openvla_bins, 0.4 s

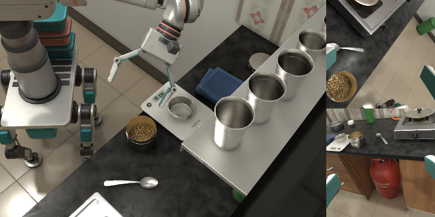R -615 -21 1142, 90 43 12, -31 79 -53, 144. L -76 -39 1051, -48 86 20, -88 -44 -20, 144. Camera 1990, 1 -56 -83

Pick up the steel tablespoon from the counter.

128 128 128 128 128 128 255 117 153 138 136 171 142 255
